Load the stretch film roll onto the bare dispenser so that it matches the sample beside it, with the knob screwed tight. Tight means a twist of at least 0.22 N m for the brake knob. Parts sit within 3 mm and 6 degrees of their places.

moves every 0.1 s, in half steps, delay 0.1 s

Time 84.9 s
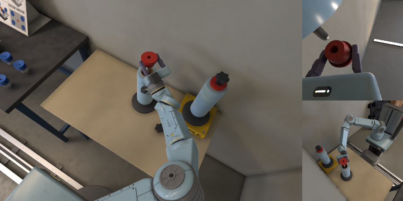C562 R499634365449465579416500446061e521612253

R495528509
R497526505e508530504
R497522502e510532497
R500516500e508524494
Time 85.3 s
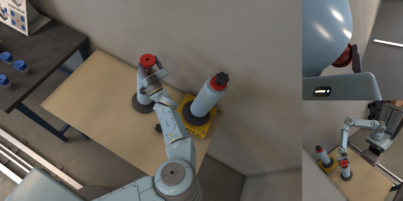C562 R498639366450465579416500446061e522618254

R500510500e506520495
R500502500e505512493
Re503508498
hold
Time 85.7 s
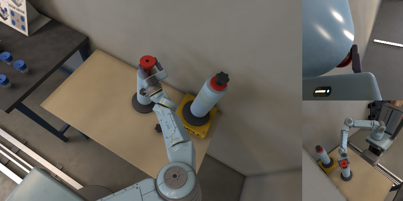C562 R498641366450465579416500446061e523621253

hold
R500504500499500498500
R500510500495500497500e502502493
R502512499489500493500e503496488
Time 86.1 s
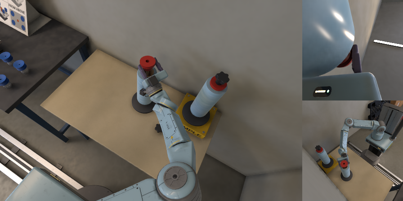C562 R498642366449467580416500446061e524622253

R502510496484500490500e498478491
R502506496478500485500
R502504496472500481500
R502504496469500481500
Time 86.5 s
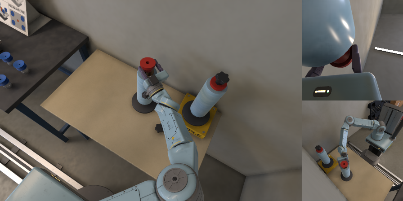C562 R498643366447482583416500446062e523616251

R503504495472500481500
R503502498478502485500
R503500498487502490500
R503500498500500500500
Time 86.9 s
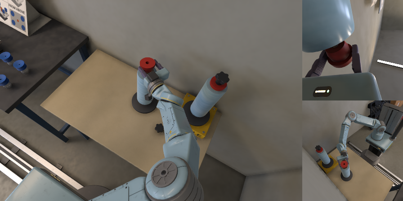C562 R498644366446505584416500446061e516600253

R503502500509500505500
R501508502508502504500
R500510500
R500510500501500502500
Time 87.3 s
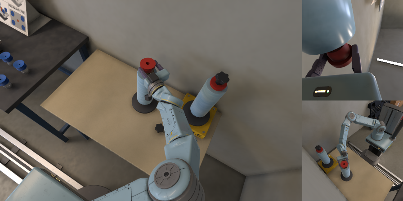C562 R499645365447500585415500447061e518604252

R500514500
R498516501
hold
hold
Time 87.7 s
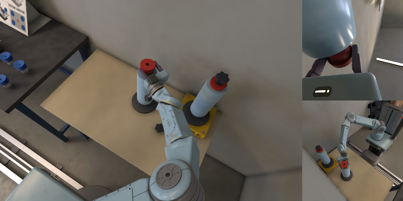C562 R499647365446499584416501446061e519606252

hold
R500504500
R500508500501500502500
R500514500
